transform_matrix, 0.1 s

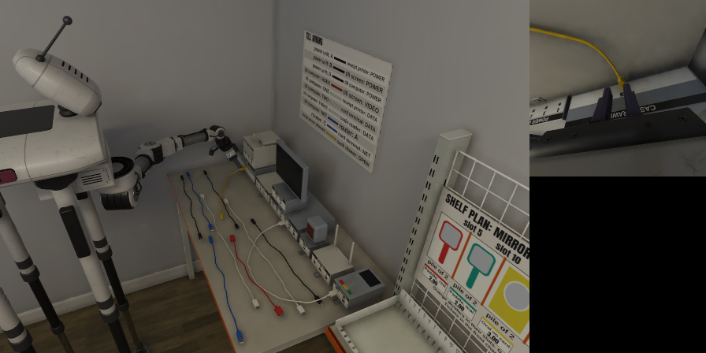R 818 458 864, 44 -4 -90, 8 100 0, 21. Base. Camera 290 -1094 1850, 34 77 -55, 92 -40 0
matrix: -0.896 0.083 0.437 0.818 0.074 0.997 -0.036 0.458 -0.439 0.000 -0.899 0.864; gripper: 0.021
base: 0.000 0.000 0.000

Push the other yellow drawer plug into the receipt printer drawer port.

matrix: -0.869 0.252 0.426 0.792 0.226 0.968 -0.110 0.440 -0.440 0.000 -0.898 0.878
